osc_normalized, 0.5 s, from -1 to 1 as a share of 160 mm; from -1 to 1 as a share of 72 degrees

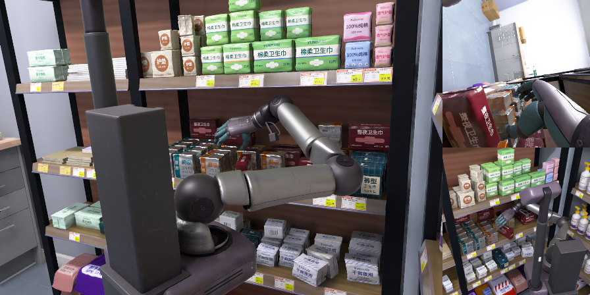R 435 290 1020, 16 62 -77, -83 50 23, 69, tips 15 5 124, 21 89 126, 4 89 125, -12 89 121, -27 91 108. Base. Camera -391 -607 1330, 64 73 -25, 74 -67 -7

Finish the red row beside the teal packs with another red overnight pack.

[0.131, -0.293, -0.040, 0.033, 0.092, -0.209, -0.44, 0.000, 0.000, 0.000, 0.000, 0.000, 0.000, 0.000, 0.000, 0.000, 0.000, 0.000, 0.000, 0.000, 0.000, 0.000, 0.000, 0.000, 0.000]
